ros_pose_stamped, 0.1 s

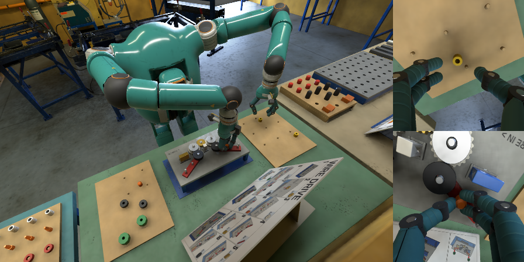R 466 70 89, -1 3 -100, -43 90 3, 3, tips 0 -10 145, 12 9 146, -12 9 146. L 364 337 61, 0 0 -100, -54 -84 0, 44, tips 0 31 146, 12 -30 147, -12 -30 147. Base. Camera 809 -193 650, -62 26 -74, 46 89 -7
right_pose: {position: {x: 0.4659, y: 0.0699, z: 0.0886}, orientation: {x: -0.218, y: 0.976, z: 0.014, w: 0.000}}
right_gripper: {position: 0.0025}
right_thumb: {thumb_x: 0.0000, thumb_y: -0.0105, thumb_z: 0.1448}
right_index: {index_x: 0.0115, index_y: 0.0094, index_z: 0.1457}
right_middle: {middle_x: -0.0115, middle_y: 0.0089, middle_z: 0.1463}
left_pose: {position: {x: 0.3641, y: 0.3368, z: 0.0614}, orientation: {x: -0.959, y: 0.283, z: -0.001, w: 0.000}}
left_gripper: {position: 0.0438}
left_thumb: {thumb_x: 0.0000, thumb_y: 0.0309, thumb_z: 0.1456}
left_index: {index_x: 0.0115, index_y: -0.0297, index_z: 0.1468}
left_middle: {middle_x: -0.0115, middle_y: -0.0302, middle_z: 0.1468}
base: {forward: 0.0000, left: 0.0000, turn_left: 0.000}

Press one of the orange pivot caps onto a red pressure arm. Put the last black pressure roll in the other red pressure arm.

right_pose: {position: {x: 0.4658, y: 0.0699, z: 0.0891}, orientation: {x: -0.219, y: 0.976, z: 0.013, w: -0.001}}
right_gripper: {position: 0.0000}
right_thumb: {thumb_x: 0.0000, thumb_y: 0.0035, thumb_z: 0.1386}
right_index: {index_x: 0.0115, index_y: -0.0003, index_z: 0.1418}
right_middle: {middle_x: -0.0115, middle_y: -0.0028, middle_z: 0.1417}
left_pose: {position: {x: 0.3651, y: 0.3371, z: 0.0621}, orientation: {x: -0.959, y: 0.283, z: -0.001, w: 0.000}}
left_thumb: {thumb_x: 0.0000, thumb_y: 0.0307, thumb_z: 0.1455}
left_index: {index_x: 0.0115, index_y: -0.0293, index_z: 0.1467}
left_middle: {middle_x: -0.0115, middle_y: -0.0300, middle_z: 0.1468}
base: {forward: 0.0001, left: 0.0000, turn_left: 0.000}
